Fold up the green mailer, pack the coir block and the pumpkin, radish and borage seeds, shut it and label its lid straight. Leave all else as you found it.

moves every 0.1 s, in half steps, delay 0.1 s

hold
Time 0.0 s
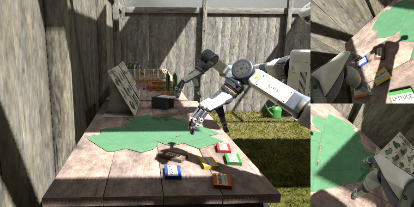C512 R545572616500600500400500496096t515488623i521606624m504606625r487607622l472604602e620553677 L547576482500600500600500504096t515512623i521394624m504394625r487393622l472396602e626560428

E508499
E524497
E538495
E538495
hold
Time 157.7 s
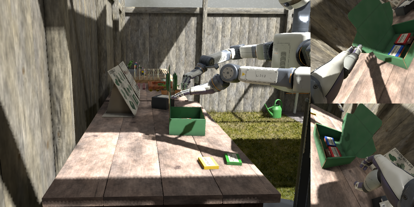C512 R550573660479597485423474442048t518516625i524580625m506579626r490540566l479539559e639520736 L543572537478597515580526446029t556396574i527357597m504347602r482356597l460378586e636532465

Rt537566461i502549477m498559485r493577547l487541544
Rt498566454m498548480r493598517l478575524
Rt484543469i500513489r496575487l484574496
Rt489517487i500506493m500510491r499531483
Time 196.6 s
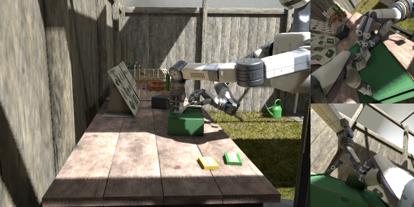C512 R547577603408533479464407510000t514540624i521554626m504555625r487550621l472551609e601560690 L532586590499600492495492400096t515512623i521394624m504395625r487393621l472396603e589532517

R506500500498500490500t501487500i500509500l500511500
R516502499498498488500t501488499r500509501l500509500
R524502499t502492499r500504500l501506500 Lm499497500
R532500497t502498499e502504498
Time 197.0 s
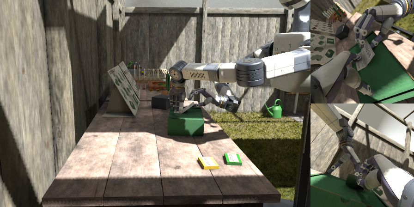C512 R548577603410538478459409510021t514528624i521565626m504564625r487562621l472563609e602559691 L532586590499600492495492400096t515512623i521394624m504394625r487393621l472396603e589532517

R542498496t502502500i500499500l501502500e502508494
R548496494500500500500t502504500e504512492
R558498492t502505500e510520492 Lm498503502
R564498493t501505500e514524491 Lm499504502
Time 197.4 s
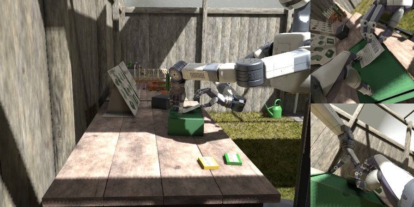C512 R557577602411540478457410510026t515523624i521565626m504564625r487565621l472567609e602561691 L532586590499600492495492400096t515512623i521394624m504390625r487393621l472396603e589532518

R566494495500500504500e526538493 Lm499505502
R562488494502500510500t500503500e540548498 Lm500506501
R546482496502500512500e540544502
R530480497502500512500t499502501e524524499 Lm500507501
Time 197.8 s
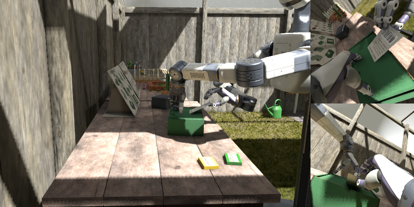C512 R570575601410537478460409510021t516528624i521565626m504564625r487565621l473567609e607568690 L532586590499600492495492400096t515513623i521394624m503390625r487393621l472396603e589532518

R512486498e508508498
Lm500507501
Rt499500500 Lm500508501
Lm500508502
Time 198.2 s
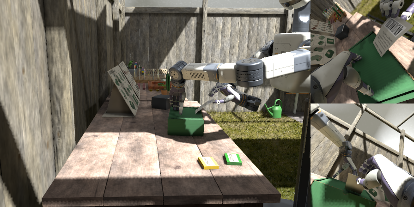C512 R574572600408533478465407509020t516530625i521565626m504564625r487565621l473567609e611571690 L532586590499600492495492400096t515513623i521394624m504391625r487393621l472396603e589532518

Lm500508502
Rt500499500 Lm500508502
Lm500509502
hold
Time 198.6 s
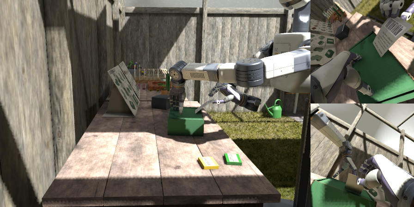C512 R574572600408533478465407509020t515530625i521565626m504564625r487565621l473567609e610571690 L532586590499600492495492400096t515513623i521394624m504392625r487393621l472396603e589532518

R498500498
hold
Lm501509502
hold
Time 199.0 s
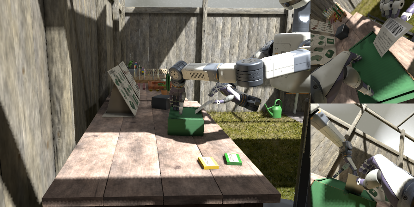C512 R574572600408533478465407509021t515529625i521565626m504564625r487565621l473567609e610571690 L532586591499600492495492400096t515513623i521394624m504393625r487393621l472396603e589532518

Rt500499499
R498502500t500501499i500493499m500496500r500495500l500495500 L500504494
Rt500501500 L500496494
R498502500500500502500t500499500m500496500r500495500l500495500 L498482494
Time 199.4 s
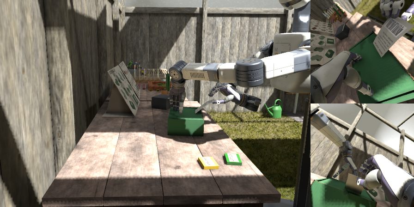C512 R574572600408533478465407509020t515529624i521563626m504564625r487564621l472566609e610571690 L532586590499600492495492400096t515513623i521394624m504395626r487393621l472396603e589532518

R498502500i500496500m500496500r500495500l500495500 L496466492m500502500
R500502500i500496500m500496500r500495500l500495500 L494456488m500495499
R502502500i500496500m500496500r500495500l500495500 L495458482m500493498
R500502500500500502500i500496500m500495500r500495500l500495500 L493462476
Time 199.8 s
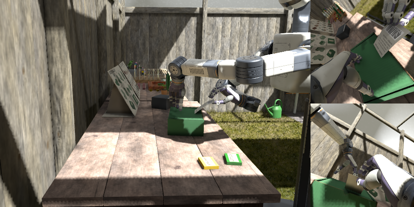C512 R574573600408532478466407509014t515528624i521556625m504558625r487557622l472559609e610571690 L531580589499599490495490401096t515513623i521394624m504400627r487393621l472396603e589529517

Ri500496500m500496500r500495500l500495500 L493468474m500497499
R494498500500500502500m500495500 L493476476
R486492501500500504500t500503500i500500499m500501500r500496500l500496500 L495482484
R472488503502500506500t501508499i499499499m500500499 L498488490
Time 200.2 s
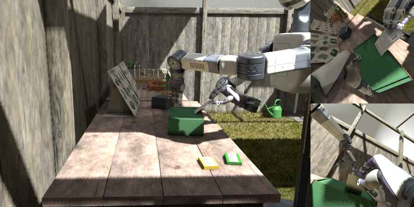C512 R573573600407531478467406509009t515528624i521551625m504553625r487551622l472553609e611571690 L530573584499599490495490401096t515513623i521394624m504394625r487393621l472396603e589525514

R458490504502500506500t501512498i499497499m500500499
R452496506500500504500t501510497i500496499e486480505
R450498506t500508498i500495499m500497500r500498500l501498500e484478505
R448500506500500502500i500495499
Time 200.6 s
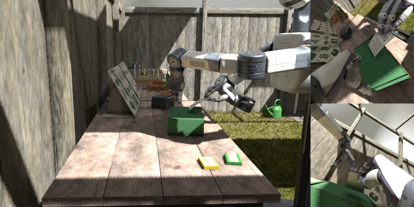C512 R566571601406527478470405509000t516537623i521550624m504553624r487549622l472551609e608568691 L530572582499599490495490401096t515513623i521394624m504394625r487393621l472396603e589524514

R448500506
R448504506t500507498i499494498m500497499
R448506504m500497499
R454508504t501508498e488488498
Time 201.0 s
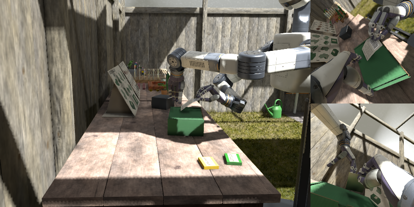C512 R555571602406526478471405509000t515537623i521548625m504551625r487547622l473549609e606565692 L530572582499599490495490401096t515513623i521394624m504394625r487393621l472396603e589524514

R462506502e488488498
R474504501i500494498
R488502502m500497499
Ri500493497
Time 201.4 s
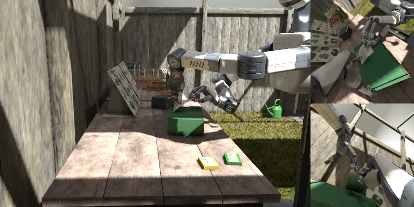C512 R547572603406526478471405509000t515537623i520549625m504550625r487547622l473549609e604563691 L530572582500599490495490401096t515513623i521394624m504394625r487393621l472396603e589525514

Rt501509497
R500500500
hold
hold
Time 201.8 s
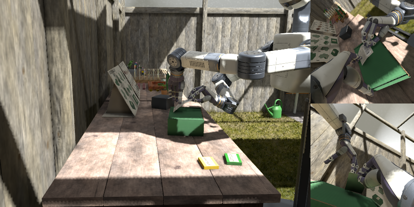C512 R547572603406526478471405509000t516537623i521548625m504550625r487547622l473549609e604563692 L530572582499599490495490401096t515513623i521394624m504394625r487393621l472396603e589525514

hold
R502500500
hold
hold
hold
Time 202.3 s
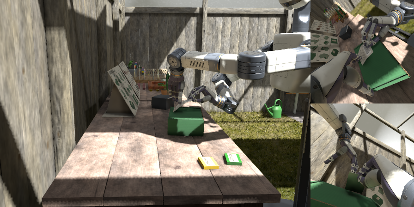C512 R547572603406527478471405509000t516537623i521548625m504550625r487547622l473549609e604563692 L530572582500599490495490401096t515513623i521394624m504394625r487393621l472396603e589525514

R500502502492498502500 L500504506
R500504504486494503500 L500506512
R500510504488496502500 L501512520
R502514502494498498500 L503516524
R504516498498500496500i499493497m501496498 L505522524
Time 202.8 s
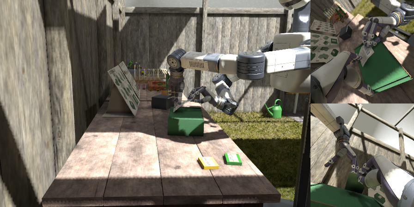C512 R547573603406524475472405514000t516537623i521548625m504550625r487547622l473549609e605564692 L530573584500599490495490401096t515513623i521394624m504394625r487393621l472396603e589525515

R504518498500500494500 L503524518
R506518498500500494500 L501526514
R506518500500500494500 L502528510
R506516500498500494500 L502528508
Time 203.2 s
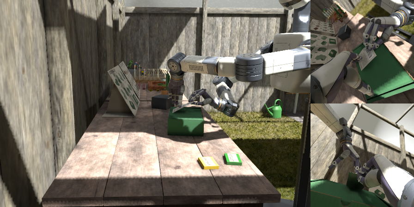C512 R548577603407527474469406515000t516537623i522548625m504550625r487547622l473549609e606566692 L531578589500599490495490401096t515513623i521394624m504394625r487393621l472396603e588527518

R504512500 L502526504
R504506500500500496500e498496498 L502520502
L502516500
R500500500 L500516500
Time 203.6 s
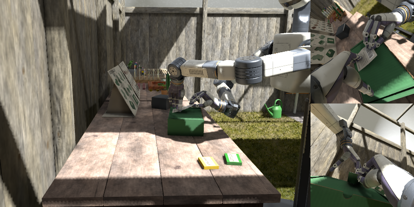C512 R549579603408529474466407516000t516537623i522548625m504550625r487547622l473549609e607566691 L531583590500599490495490401096t515513623i521394624m504394625r487393621l472396603e589530519

L500518498
L498518496
L498516492
L498518490m499500501
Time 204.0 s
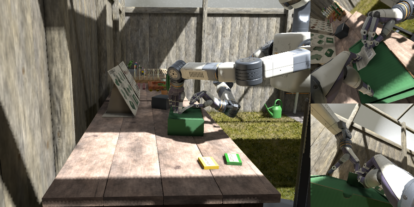C512 R549579603408530474465408516000t516537623i522548625m504550625r487547622l473549609e607566691 L531586590499600490495490401096t515513623i521394624m505394625r487393621l472396603e589531519

Rt501507498i499495498m500498499 L498520490
Rt500502500i500498500m500499500 L500520492
Rt500499500i500501500m500501500r500501500l500501500 Lm498503502
Rt500497500i500504500m500503500r500504500l500504500
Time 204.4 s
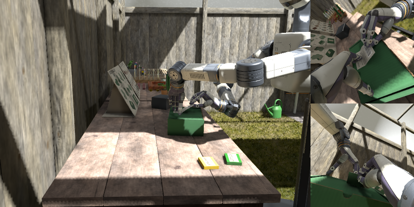C512 R549579603408530474465408516000t516537624i522548625m504550625r487547622l473549609e607566691 L531586589499600493495493400096t515513623i521394624m505391624r487393621l472396603e589532517

Rt500495500i500506500m500506500r500506500l499505500 Lm498504503
Rt500489500i501520500m500511500r499518500l499520501 Lm498505503
Rt500487500i500517500m500511500r500517501l500517500 Lm498506503
R496502500500500500500t500488500m500510500r500511500l501512499
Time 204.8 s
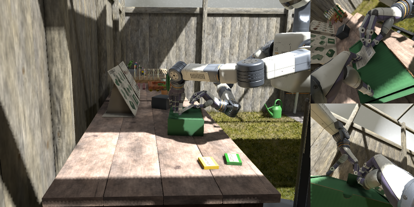C512 R549579603408530474465408516005t515533624i521551625m504554625r487552622l472553609e607566691 L531586589498600493495493400096t515512623i521394624m504391624r487393621l472396603e590532517

Rt501491500r501504500l501503499 Lm499506502
Lm499506502
Rt502498500 Lm499507502
Rt502500500 L498520496
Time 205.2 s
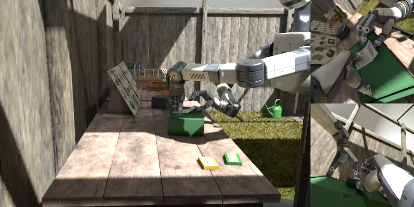C512 R549579603408530474466407516032t514518624i521566625m504565625r488566622l473568609e607566691 L531586589498600493495493400096t515512623i521394624m504392625r487393621l472396603e590532517

Rt502502500 Lm499507502
Rt502503501 Lm499507502
Rt502503501 Lm499508502
Rt502503501
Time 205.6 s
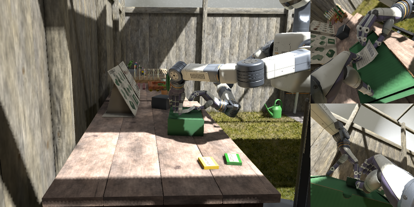C512 R549579603408530474466407516031t515520624i521566625m504566625r488566622l473568609e607566691 L531586589498600494495493400096t515512623i521394624m504392625r487393621l472396603e590532517

hold
Rt501502500
Lm499508503
Rt501501500
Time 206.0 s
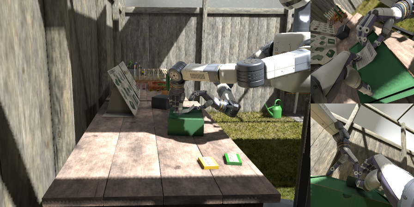C512 R549579603408530474466407516028t515523625i521566625m504566625r488566622l473568609e607566691 L531586589498600494495493400096t515512623i521394624m504393625r487393621l472396603e590532517

hold
Lm499509502
R494506498
hold
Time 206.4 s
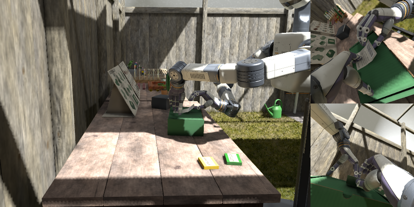C512 R549579603408530474466407516027t515524624i521566625m504566625r488566622l473568609e607566691 L531586589498600494495494400096t515512623i521394624m504393625r487393621l472396603e590532517

hold
Rt501499500
R496502500
Rt499502500 Lm499509502
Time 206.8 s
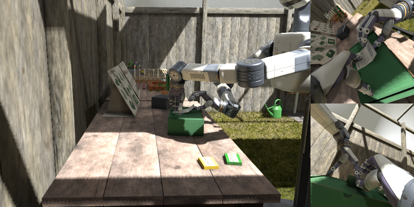C512 R549579603408530474466407516027t516524624i521566625m504566625r488566622l473568609e607566691 L531586589498600494495494400096t515512623i521394624m504393625r487393621l472396603e590532517

Rt499504500
R498502500
R502504498
R508504498
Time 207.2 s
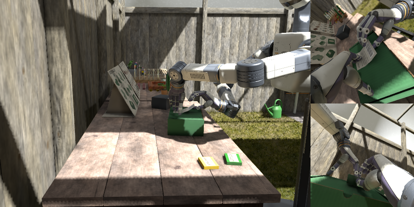C512 R549579603408530474466407516024t515527624i521566625m504566625r488566622l473568609e607566691 L531586589498600494495494400096t515512623i521394624m504393625r487393621l472396603e590532517

R512504498 Lm499510502
R512504498
R512504498
R512502496
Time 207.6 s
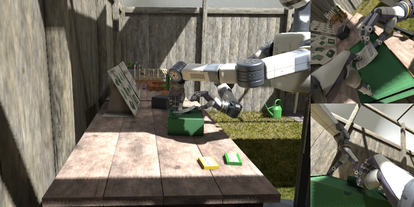C512 R552580603408530474465407516023t515528624i521566625m504566625r488566622l473568609e608567691 L531586589498600494495494400096t515512623i521394624m504393625r487393621l472396603e590532517

R510502496
R506502498
hold
Lm499510503
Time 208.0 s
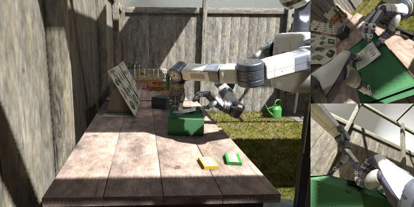C512 R554580602408530474466407516023t515528624i521566625m504566625r488566622l473568609e608568691 L531586589498600494495494400096t515512623i521394624m504393625r487393621l472396603e589532517

hold
hold
R518498497
R542492496e504506500 L496518494
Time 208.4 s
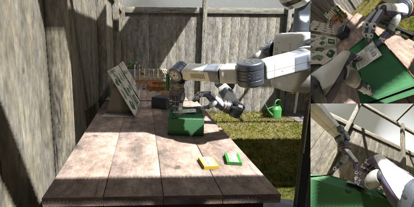C512 R554580602408530474466407516023t515528624i521566625m504566625r488566622l473568609e609568691 L531586589498600494495494400096t515512623i521394624m504393625r487393621l472396603e590532517

R560486492 L498506498
R562480492 L502492504m499510502
R564476493 L516482503
R562470492e508510494 L532476501m500504500
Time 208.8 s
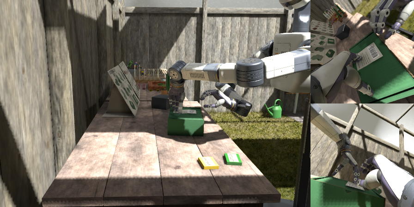C512 R565577601408530474465408516023t515528624i521566625m504566625r488566622l473568609e610570691 L531585589499600492495492400096t515513623i521394624m503399627r487393621l472396603e589532518

R550470494e504506494 L542486498m501494498
R534474495t500494500i500506500m500507500r500506500l500506500e510510498 L542506496m501491498
R516488499t500482500i500518500m500515500r500514500l500518500e512512500 L528524495
R504496500t500476500i500523500m500521501r500520500l499522499 L508528494
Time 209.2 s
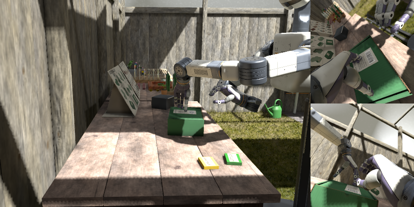C512 R576571600408530474465408516026t515527624i521567625m504567625r488568622l473569609e612572690 L539583589499599490495490401096t515513623i521394624m504397626r487393621l472396603e591530512

Ri500518500m500517501l500516499 L498524494
Rm500511500r500512499 L498520492
Rl501503499
L498516496
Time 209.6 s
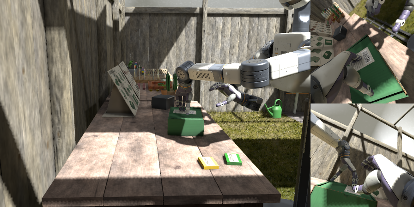C512 R577570600408530474465407516071t515504625i521590626m504589626r488588622l472592608e613573690 L540586588499600491495491400096t515513623i521394624m504393625r487393621l472396603e592532510

Rr500501500 L500504502
L504492506
L518480505
L536474501
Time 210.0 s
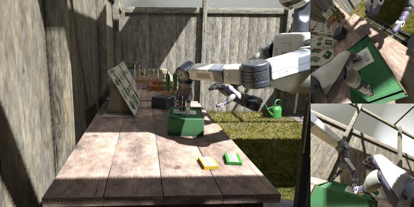C512 R576571600408530474465407516073t515502624i521591626m504590625r488591621l473593608e613573690 L540586588499600492495492400096t515513623i521394624m504393625r487393621l472396603e592532510

L546486496
L544506494
L528524495
L510530496
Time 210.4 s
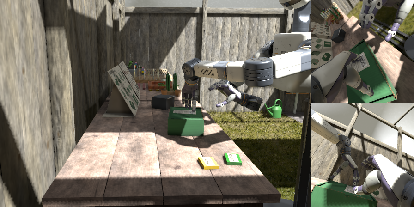C512 R576571600408530474465407516073t515502624i521591626m504591625r488591621l473593608e613573690 L548583588499599490495490401096t515513623i521394624m504394625r487393621l472396603e594530505

L500526494
L498520492
hold
L498514496
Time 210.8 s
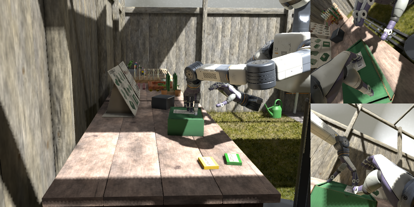C512 R576570600408530474466407516073t515502624i521591626m504591625r488591621l473593608e613573690 L549586587499600491495491400096t515513623i521394624m504393624r487393621l472396603e595532504

L498494498498496498500
L498470496502492498500
L491442478504490500500
L486430451506490500500
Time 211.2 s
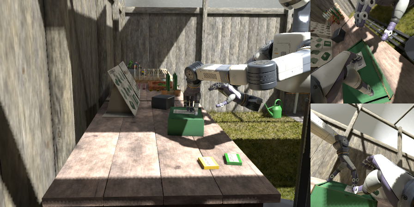C512 R576571600408530474465408516073t515502624i521591626m504591625r488591621l473593608e613573690 L549585587500600493498493400096t515513623i521394624m504393625r487393621l472396603e596532502

L479444423508490500500
L474464407510490500500
L470478399510490500500
L470480401508490500500
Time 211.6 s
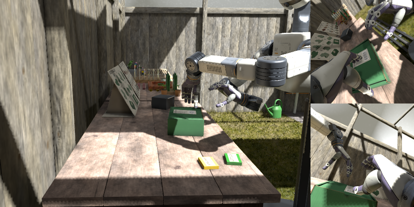C512 R576571600408530474465408516073t515502624i521591626m504591625r488591621l473593608e613573690 L545573574499600499505499400096t515513623i521394624m504394625r487393621l472396603e601528493

L476480407508490500500
L479482419508490500500
L481486433508490500500
L486492453508492500500
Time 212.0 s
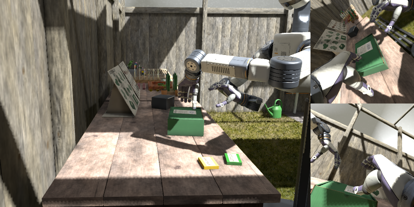C512 R576571600408530474465408516073t515502624i521591626m504591625r488591621l473593608e613573690 L540569555499600505512505401096t515513623i521394624m504394625r487393621l472396603e608528484

L493496474506494500500
L498498492
hold
hold
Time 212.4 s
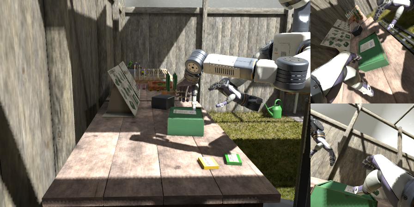C512 R576571600408530474465408516073t515502624i521591626m504591625r488591621l473593608e613573690 L538568549498600509516509402096t515513623i521394624m504394625r487393621l472396603e611528481

hold
hold
hold
R502498500 L500500500
R504498500
